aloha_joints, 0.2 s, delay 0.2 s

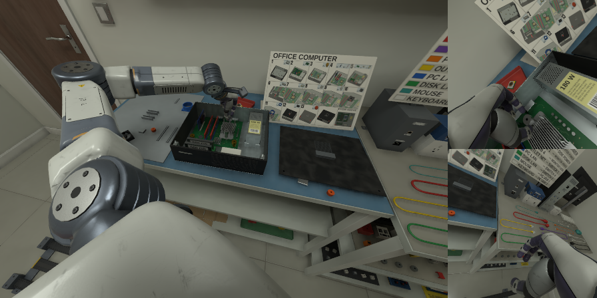R joints 120 78 -102 139 75 -79 63, 423 -268 187, 0 0 -100, 100 0 0, 37, tips 15 20 124, 24 73 125, 6 73 125, -10 40 66, -22 39 60. L joints 110 81 -116 108 63 -57 53, 536 452 77, 0 -1 -100, -96 -28 0, 14, tips 15 -27 124, 15 -67 126, 6 -44 74, -10 -40 66, -21 -39 59. Torso joints 597. Base. Head 45 48. Camera 105 56 507, 47 48 -74, 71 -70 0
[1.913, 1.422, -2.027, 1.883, 1.092, -0.993, 0.917, 0.14, 0.015, -0.027, 0.124, 0.015, -0.067, 0.126, 0.006, -0.044, 0.074, -0.010, -0.040, 0.066, -0.021, -0.039, 0.059, 2.094, 1.355, -1.783, 2.425, 1.302, -1.378, 1.099, 0.39, 0.015, 0.020, 0.124, 0.024, 0.073, 0.125, 0.006, 0.073, 0.125, -0.010, 0.040, 0.066, -0.022, 0.039, 0.060, 0.597, 0.000, 0.000, 0.000, 0.789, 0.837]

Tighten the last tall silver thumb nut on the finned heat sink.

[1.861, 1.158, -2.012, 1.811, 1.036, -1.561, 1.894, 0.15, 0.014, -0.027, 0.124, 0.016, -0.067, 0.126, 0.006, -0.044, 0.073, -0.010, -0.040, 0.066, -0.022, -0.039, 0.059, 2.093, 1.355, -1.784, 2.426, 1.300, -1.376, 1.099, 0.39, 0.015, 0.020, 0.124, 0.024, 0.073, 0.125, 0.006, 0.073, 0.125, -0.010, 0.040, 0.065, -0.021, 0.039, 0.059, 0.598, 0.000, 0.000, 0.000, 0.787, 0.837]
